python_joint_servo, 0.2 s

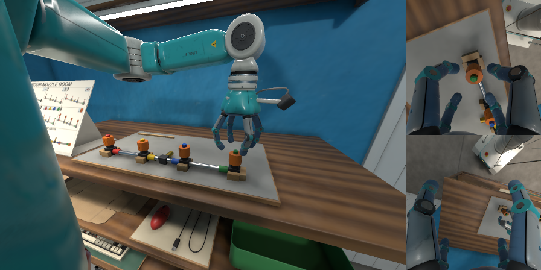R joints 123 34 -79 78 123 -98 -18, 418 -21 360, 0 0 -100, 0 100 0, 126, tips 0 -73 123, 72 0 123, 0 72 123, -72 0 123. L joints 67 61 -59 117 -94 94 -55, 410 236 105, 0 0 -100, -55 -83 0, 60, tips 0 37 123, 36 0 123, 0 -37 123, -37 0 123. Torso joints 420. Base. Head 47 19. Camera 141 68 234, 64 69 -33, 73 -68 0
right.servo_j([2.145, 0.593, -1.383, 1.354, 2.148, -1.704, -0.320])
right.gripper.move(0.126)
right.move_thumb(0.000, -0.073, 0.123)
right.move_index(0.072, 0.000, 0.123)
right.move_middle(0.000, 0.072, 0.123)
right.move_ring(-0.072, 0.000, 0.123)
left.servo_j([1.168, 1.059, -1.022, 2.034, -1.639, 1.644, -0.968])
left.gripper.move(0.060)
left.move_thumb(0.000, 0.037, 0.123)
left.move_index(0.036, 0.000, 0.123)
left.move_middle(0.000, -0.037, 0.123)
left.move_ring(-0.037, 0.000, 0.123)
torso.move(0.420)
base.move(0.000, 0.000, 0.000)
head.move(0.820, 0.331)

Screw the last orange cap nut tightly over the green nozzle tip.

left.servo_j([1.246, 1.079, -0.970, 2.034, -1.538, 1.714, -0.955])
left.move_thumb(0.000, 0.036, 0.123)
